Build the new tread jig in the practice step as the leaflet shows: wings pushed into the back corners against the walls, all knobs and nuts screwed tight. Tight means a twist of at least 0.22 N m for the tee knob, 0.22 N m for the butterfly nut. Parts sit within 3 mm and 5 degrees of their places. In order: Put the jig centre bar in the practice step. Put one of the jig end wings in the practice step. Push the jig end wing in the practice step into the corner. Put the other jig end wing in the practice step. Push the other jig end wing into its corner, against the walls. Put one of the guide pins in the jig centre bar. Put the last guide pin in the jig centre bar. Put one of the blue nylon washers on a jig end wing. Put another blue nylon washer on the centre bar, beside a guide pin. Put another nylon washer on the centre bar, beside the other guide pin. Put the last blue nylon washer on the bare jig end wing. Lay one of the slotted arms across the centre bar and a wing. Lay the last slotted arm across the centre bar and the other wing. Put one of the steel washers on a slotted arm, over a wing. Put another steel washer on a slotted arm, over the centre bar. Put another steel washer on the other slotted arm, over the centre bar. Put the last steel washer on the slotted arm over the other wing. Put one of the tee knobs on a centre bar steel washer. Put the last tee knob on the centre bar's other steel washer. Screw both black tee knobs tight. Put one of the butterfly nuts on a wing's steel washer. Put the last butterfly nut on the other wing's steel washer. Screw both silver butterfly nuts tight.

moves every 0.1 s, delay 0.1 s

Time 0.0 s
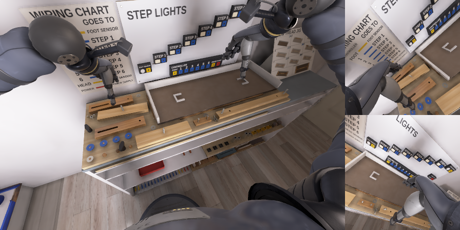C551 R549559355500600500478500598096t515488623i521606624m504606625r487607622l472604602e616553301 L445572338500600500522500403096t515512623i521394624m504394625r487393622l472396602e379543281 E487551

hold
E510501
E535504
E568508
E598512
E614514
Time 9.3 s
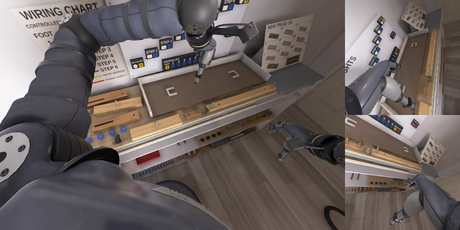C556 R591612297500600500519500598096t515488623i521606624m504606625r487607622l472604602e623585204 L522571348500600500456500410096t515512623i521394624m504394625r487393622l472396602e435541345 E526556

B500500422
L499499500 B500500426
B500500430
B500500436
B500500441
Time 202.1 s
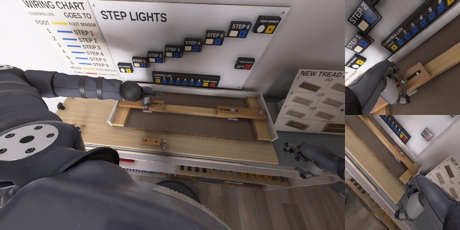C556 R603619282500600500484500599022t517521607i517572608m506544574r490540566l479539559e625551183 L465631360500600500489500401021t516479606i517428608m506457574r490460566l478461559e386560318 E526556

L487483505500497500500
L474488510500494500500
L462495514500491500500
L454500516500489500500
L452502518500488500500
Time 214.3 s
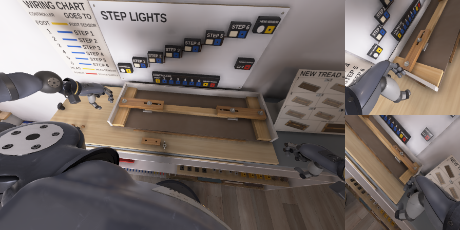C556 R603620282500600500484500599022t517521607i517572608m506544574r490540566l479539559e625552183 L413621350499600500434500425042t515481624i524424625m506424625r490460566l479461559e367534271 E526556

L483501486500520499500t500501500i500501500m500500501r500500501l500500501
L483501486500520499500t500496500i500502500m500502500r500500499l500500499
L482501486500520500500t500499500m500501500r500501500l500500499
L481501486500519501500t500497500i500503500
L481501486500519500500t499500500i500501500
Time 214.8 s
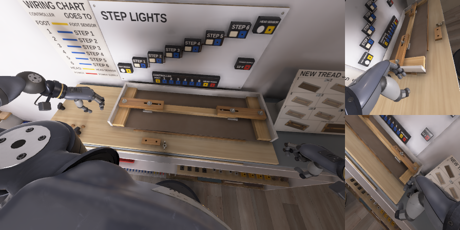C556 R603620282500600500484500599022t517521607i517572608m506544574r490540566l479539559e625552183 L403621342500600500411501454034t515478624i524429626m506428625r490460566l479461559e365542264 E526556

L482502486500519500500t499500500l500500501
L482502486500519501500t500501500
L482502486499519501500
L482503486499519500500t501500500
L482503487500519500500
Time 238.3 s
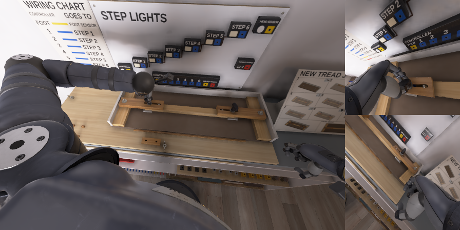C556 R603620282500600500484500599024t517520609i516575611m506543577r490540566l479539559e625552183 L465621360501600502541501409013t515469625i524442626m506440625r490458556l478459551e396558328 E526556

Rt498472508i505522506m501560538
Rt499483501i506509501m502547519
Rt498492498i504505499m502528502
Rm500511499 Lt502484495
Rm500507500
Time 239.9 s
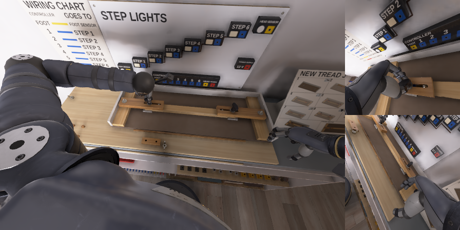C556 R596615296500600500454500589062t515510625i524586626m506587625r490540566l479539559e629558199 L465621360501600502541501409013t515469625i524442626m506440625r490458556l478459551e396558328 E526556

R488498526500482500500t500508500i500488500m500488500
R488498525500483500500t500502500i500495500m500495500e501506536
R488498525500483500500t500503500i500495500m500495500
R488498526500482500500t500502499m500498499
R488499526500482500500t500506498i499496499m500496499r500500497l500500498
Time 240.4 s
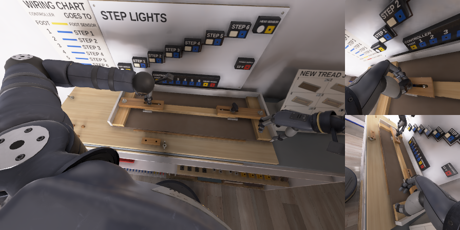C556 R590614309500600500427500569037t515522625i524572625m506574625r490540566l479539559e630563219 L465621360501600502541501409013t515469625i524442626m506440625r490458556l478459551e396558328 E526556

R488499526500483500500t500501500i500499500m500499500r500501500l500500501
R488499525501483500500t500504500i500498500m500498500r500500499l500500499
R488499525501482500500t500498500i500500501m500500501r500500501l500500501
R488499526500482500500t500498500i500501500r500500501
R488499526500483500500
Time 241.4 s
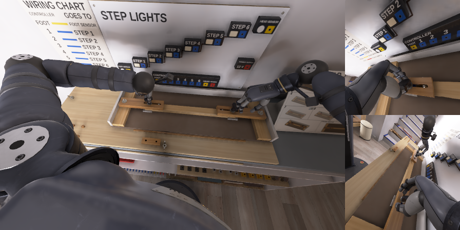C556 R577613337500600500400500509032t515523624i524570625m506571626r490540566l478539559e615567262 L465621360501600502541501409013t515469625i524442626m506440625r490458556l478459551e396558328 E526556

R489501523500484500500
R491502518501488499500
R494503511501493499500
R498502505500497500500
R500501501500499500500
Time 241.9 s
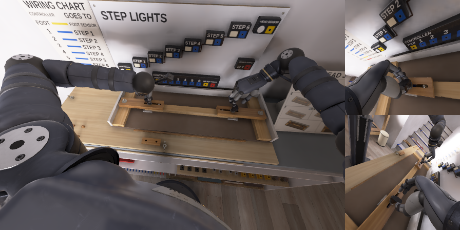C556 R572614348500600500401500484032t515523624i524570625m506571626r490540566l478539559e600565278 L466621360501600502541501409013t515469625i524442626m506440625r490458556l478459551e396558328 E526556

hold
hold
R501504499
R501510499
R500514499
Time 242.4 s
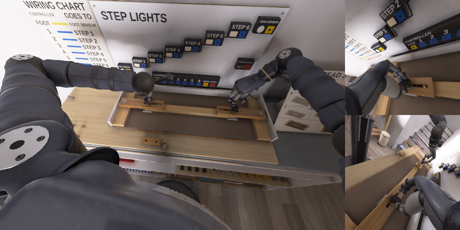C556 R572615348500600500401500483032t515523624i524570625m506571626r490540566l478539559e600565278 L465621360501600502541501409013t515469625i524442626m506440625r490458556l478459551e396558328 E526556

R500514500
R500511500
R500507500t500503500i500496500m500495499
R500504500t500504500i500495500m500494499
R500502500i500495500m500494500
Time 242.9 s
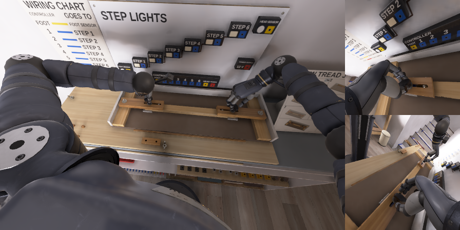C556 R572621348500600500401500483031t515524624i524570625m506570626r490540566l478539559e599568278 L465621360501600502541501409013t515469625i524442626m506440625r490458556l478459551e396558328 E526556

Rt500503500i500495500m500496500
Rt500503500i500495500m500496500
Rt500503500i500495500m500495500
Rt500503500i500495500m500495500
Rt500503500i500495500m501500500
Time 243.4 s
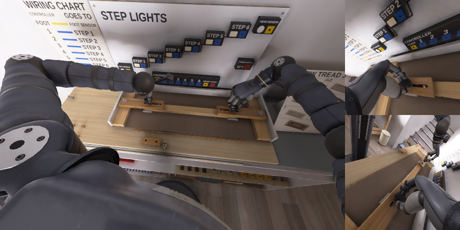C556 R572621348500600500401500483018t515529624i524562626m506562625r490540566l478539559e599568278 L465621360501600502541501409013t515469625i524442626m506440625r490458556l478459551e396558328 E526556

Rt500504501i500500499m500501500
Rt500502500i499498499m500497499
Rt500507498i499495498m499494498r500500498l501500498
R500500500500504500500t501508497i499493498m499493498r500500497 L500500500500504501500
R500501500500523500500t501509497i499493498l501500497e522503480 L500501500500523501500
R501501500500543500500r500500497 L500501499500543501500t501484495m500505498
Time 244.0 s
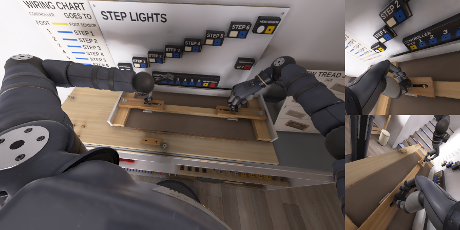C556 R572621348500600500401500485014t515531624i524560625m506560625r490540564l479539558e599568278 L465621360501600502539501408013t515469625i524442626m506440625r490458556l478459551e396558328 E526556

R501500498500552500500t501511496m500494497r500500497l501500497 L500501498500551501500
R501500499500552500500t501512496i498493498m500493497 L499501499501552500500
R501501500500547501500r500500497l500500498e525493469 L499501500501547500500
R501500500501542500500t502511497m500492497l500500498 L499501499500541500500
R501500500501539500500r500501497l500500498e512494483 L499501500500538500500
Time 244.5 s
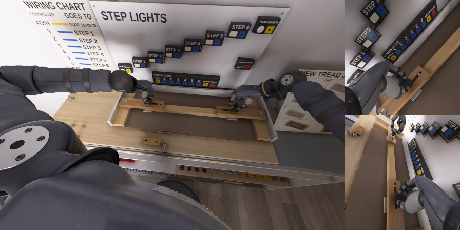C556 R572621348500600499424501565013t514532624i524559625m506561625r490540561l479539554e616569260 L466621360500600502456502410013t515469624i524442626m506440625r490458556l478459551e380554312 E526556

R501500500500536500500 L499501500500536500500
R501501500500534500500r500501498l500501499 L498501500501534500500
R501501500500534500500 L498501501501532500500
R501500499500535500500 L498501501500533501500
R500500500500536499500r499501499l500501499 L499501501500535501500
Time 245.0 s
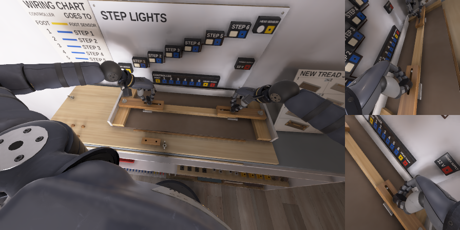C556 R572621348499600500480500598013t515532624i523559625m507561625r490541557l479540552e619567255 L465621360501600502411501455013t515469624i524442626m506440625r490458556l478459551e378552309 E526556

R500501500500537499500 L499501501500537500500e510500517
R500501500499541500500 L499501501500541500500
R500501500499548500500r500501499l500501499 L499501500501548501500
R500501500499554499500e470508534 L499501500501553501500
R500501500499556499500 L499501501500556501500
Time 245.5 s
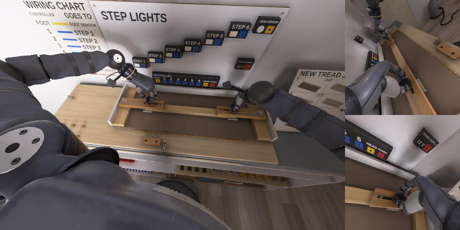C556 R572621348499600500552500585013t515532624i523559625m507561625r490542556l478541551e612572264 L465621360501600502404500527013t515468624i524441627m506440625r490458556l478459551e385554318 E526556

R500501500499556499500 L500500501499545501500t500492498i499507498m500503499e532502529
R500501499499556500500e460501533 L500500501498521501500t500499500i500501500m500501500
R499501498500545500500t501507498i500497499m500496498e470489527 L500500500498498501500t500501500i500499500m500499500
R499500499500521499500t500501500i500501500m500499500 L500501500499482501500t500502500i499497500m500497500
R499500499499497500500t500499500i500502500m500502500e503488502 L500501499500469501500t500503500i499496500m500496500
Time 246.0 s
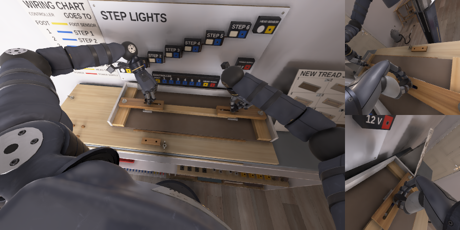C556 R572622348500600501600500504014t515531624i523559625m507560625r490543556l478542551e593573280 L465621359501600500432500574015t515470625i524440627m506439626r490458556l478459551e396555328 E526556

R499500499499481500500t500497500i500503500m500503500e515485494 L500500499500458501500t500507500i500490499m500493500r500501502l500501501
R500500499500469500500t500496500i500503500m500504500 L500499499500452500500t500514500i500483499m500484499r500501504l500501503
R500500500500460500500t500493500i500509500m500508500r500499502l500499501 L500499500501451499500t500512500m500482499l501502507
R500500500500457501500t501486500i500518499m500515500r500499504l500499503 L500499499501454499500m500488499r500501506
R500500500500460501500t501489500l501498506 L501499499500460500500m500498500l500500503
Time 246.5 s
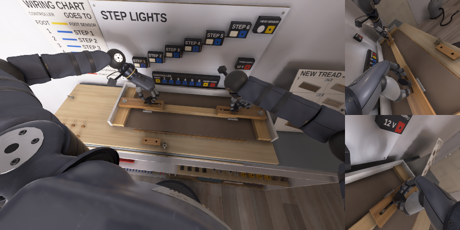C556 R572622348500600500591500541024t514527624i524564626m507566626r490542556l478542551e602567276 L465622360499600500400499507043t515482625i524424626m506423625r490459559l478460554e383553316 E526556

R501500500501465500500i500509500r500499506l501499504 L501499499500465500500m500503501r500500503l500500502
R501499500501467500500t500498500i500501500 L500500500500467500500r500500502l500500502
R500499500500467501500r500499505l500500502 L500500500500467499500i500501500m500502500r500500502
R500499500500467501500r500499503 L500500500500466499500
R501499500501466501500r500500502 L501500499500466500500r500500502
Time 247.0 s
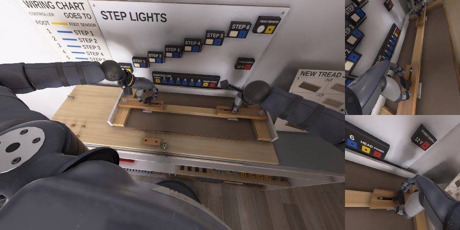C556 R572622348500600499546500589048t515516624i524578625m507578625r490540564l478540556e614565264 L465622359500600500418500443048t515485625i524422626m506421626r490459564l479461559e378552308 E526556

R501500500501464501500r500500501l500500502e513491483 L501499500500463501500
R501500500500461501500 L501499501501460500500
R501500501500461500500 L500499502501460500500
R501499501500463501500l501500501 L500500501500462500500e521504526
R500499501500464501500 L500501501500463500500t500499500i500502500m500501500
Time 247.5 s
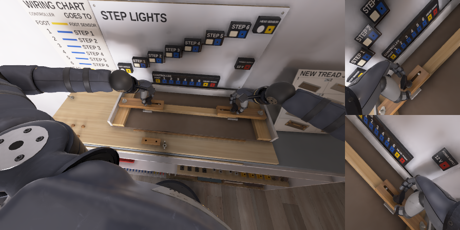C556 R572622348501600500479501598048t515516624i524578625m507578625r490540566l478540559e619561257 L465621359500600500472500404048t515485625i524422626m506422625r490459566l479461559e382554314 E526556

R501500501500464501500l501499501 L500500501500463501500t500495500i500506500m500505500
R500500501500463500500 L500500500499463501500
R500500500501461500500t500503500i500497500m499496500e486520514 L500501500499462501500t500495500i500506500m500505500e533506529
R500500500500456500500t500505500i500495500m499495500 L500501500499457501500t500495500i500506500m500505500
R500501500500451500500m500495500 L500500500499453501500t500495500i500506500m500505500
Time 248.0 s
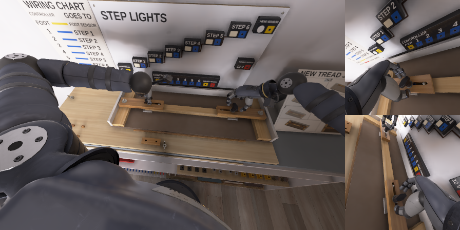C556 R572622348500600500422500562047t515516624i524578625m507578625r490540566l479539560e616566260 L465622360501600500540500408038t515480625i524428626m506427625r490459566l479461559e396557328 E526556

R500500501500449500500t500504500i500496500m500495500 L500501499499468501500t500495500i500506500m500505500
R499500500500451500500t500503500i500496500m500495500 L500501500499487501500t500495500i500507500m500505500
R498498499500467500500t500503500i500496500m500495500 Lt500494499i500506499m500505500
Rt500503500i500496500m500495500 Lt500494499i500507499m500505500
Rt500504500i500496500m500495500 L500499498t500495500i500506500m500505500
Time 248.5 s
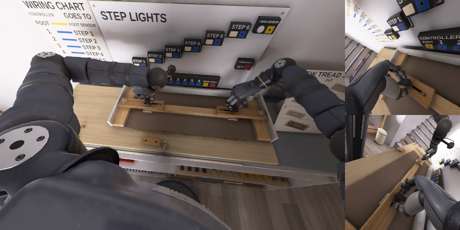C556 R572622348499600500401499485033t515522624i524571625m506569625r490540566l479539560e600568277 L465622359500600500577500436022t515473625i524438626m506435625r490459566l479461559e406561334 E526556

R502500499500500499500t500504500i500496500m500495500 Lt500499500i500502500m500505500
Rt500504500i500496500m500495500 Lt500502500i500499500m500502500
Rt500504500i500496500m500495500 Lt500496499i499504499m500502499r500500499
Rt500504500i500496500m500495500 Lt501490497i499507497m500505497r500500497l500500498
Rt500504500i500496500m500494500 Li499507498l501500497
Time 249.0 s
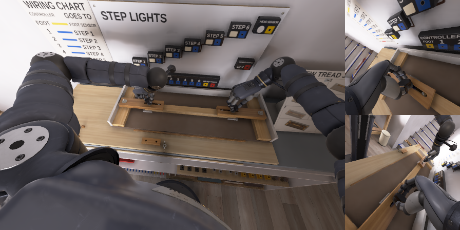C556 R572622348500600500401500483021t515527624i524565625m506562626r490540566l479539560e599568278 L465622359500600500577500436017t515471624i524440626m506438626r490459566l479461559e406561335 E526556

R501500500t500504500i500496500m500494500 Lt501490497m500505498r500500497
Rt500499500i500496500m500499499 Lr500500497l501499497
R501500500500512500500i500496501 L500499500500513500500t500491498i499507498e493494496
R501501500500534499500t500502499i500499500m500497498e531504471 L501500500500535500500r500500497l500500498
R502500499500549500500t500508498i499499499m500494498l500500499 L501499499500548500500r500500497l500500498
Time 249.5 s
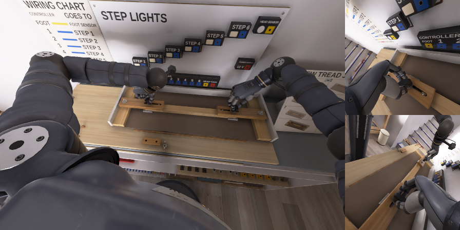C556 R572622348500600500401500490017t515528625i524560626m506559626r490540566l479539560e601568276 L465622359500600500572500430014t516469624i524441626m507440625r490459561l479460555e405559334 E526556

R502499498500552501500t501513497i499496498m499491497r500500497l500500497 L500499498501550500500
R501500499500549501500t501516496i499494498m499488496l501500497e528494466 L500499499501548500500t501488496i498508497m499505498r500499497l500499498
R501500499501544500500t501514496i499494498m499488495r500500497 L500500499500544499500t501486496l500499498
R501500499501539500500r500500497l501501497 L500500499500540499500
R500500499500538501500e509493488 L500499499500538499500t500487496i498509497r499499499
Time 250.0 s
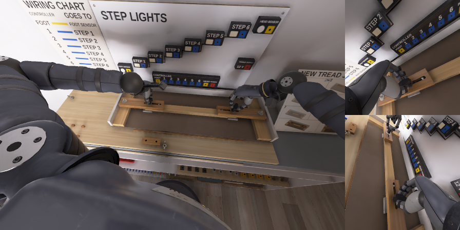C556 R572622348501600500428501569014t515531624i524559625m506560626r490540563l479539557e617566259 L465622360500600500493500400013t516469624i524441626m506440625r491459558l479459552e386555319 E526556

R500500499500538500500r500500497 L500500499500537500500r499499499l500499499
R500500499500538500500t501514496r500500497l500500498 L500500500500537500500
R500500499500537500500 L500500500500536499500
R500500499500535500500r500501497l500500498 L499500500500535499500
R499500500500534500500 L499500500500534500500
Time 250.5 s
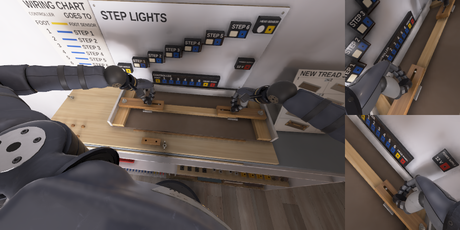C556 R572622348500600500489500599014t515531624i523559625m506560626r490540559l479540553e619564256 L466622359499600500431500428013t516469624i524441626m506440625r490458556l478458551e378552309 E526556

R499500500500534500500 L499500500500533500500
R499500499500535499500m499488495r499501499l500501499 L499500500500534500500
R499500499500536499500 L499499500500536500500
R499500500500538500500e479506524 L500499500500538500500e513500520
R500500500499544500500i499496499r500502499l500501499 L500499500499544500500
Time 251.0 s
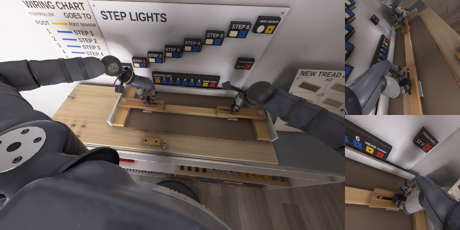C556 R572622348500600500550500586014t515531624i523559625m506559626r490541557l478541552e613569264 L465622359500600501401500483013t516469624i524441626m506440625r490458556l478458551e380553312 E526556

R500500500499551499500 L500499500500552500500t499489497m500504499r500499499
R499500500499555499500e460508534 L501500500500556500500t499488497
R499500499499555500500t500513497i500497499m500491496e461495533 L501499500500555500500t499489497i498508497m500504498e536503535
R499499499499536500500t500505499i500499500m500496499e475487523 L500499500499536500500t500495499i499503499m500502499
R499499499499512499500t500499500i500501500m500501500e491487510 L500499500499512501500t500500499i500499500m500499500r500501501
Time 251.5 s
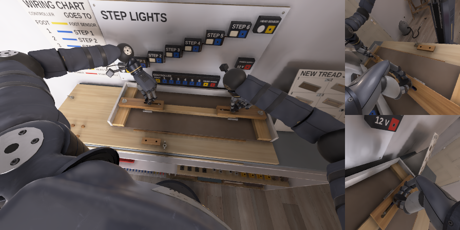C556 R573622348499600501599501512014t515531624i523559625m506559626r490543556l478542551e596571280 L466622359501600501427500568013t515469624i524441626m506440625r490457556l478458551e395554327 E526556

R499500499500491499500t501498500i500502500m500501500e507488498 L500499498500490501500t500501500i500498500m500497500
R499500499500476500500t501497500i500503500m500503500 L500499498501476500500t500503500i500497500m500496500
R500500499499464500500t501496500i500504500m500503500e526488483 L500500499500464500500t500503500i500496500m500495500
R500500499500455500500t500490500i500511500m500512499r500500503l500499503 L500500500500455500500t500510500i500487500m500490500r500501502l500502503
R500499499500451500500t499487500i500516500m500516499r500498506 L500500499500451500500t500513500i500484500m500486500r500501506l500501503
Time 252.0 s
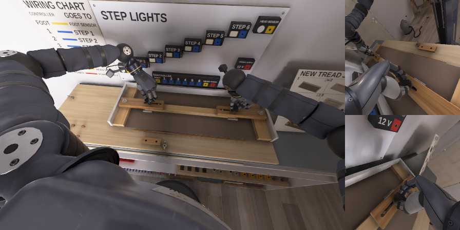C556 R572622348500600500595500532021t516527625i523562625m506563627r490543556l478542551e600565278 L466622360500600500415500552020t515472624i524438626m506436625r490458556l478458551e391554324 E526556

R501499499500452501500t499491500i500513500r500499504l501498506 L500499499500452500500t500510500l501502506
R501499499500456501500r500497504 L500500499500456500500l500500504
R501500500501462500500r500498504l500500503 L500500499501462500500r500500502l500500503
R500500501501466500500m501500500l500500502 L500500500501466500500r500500502l500500502
R500500500500467501500l500500502 L500500500500467500500r500500502
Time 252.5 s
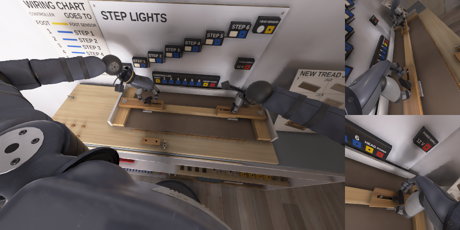C556 R572622348501600500540500592047t515516625i523578625m506578626r490540563l479540557e614562264 L465622360499600500404499472047t515484624i524422626m506422625r490459563l478460557e380552311 E526556

R501500500500467501500r500501502l501499502 L500500500500467500500r500500502
R501500500500467501500e508492489 L500500499500466500500r500500502l500500501
R501500500500467501500 L500500500500466499500
R501499500500466500500 L501500501500466499500
R501500501500466500500 L501500501500465500500l501501501
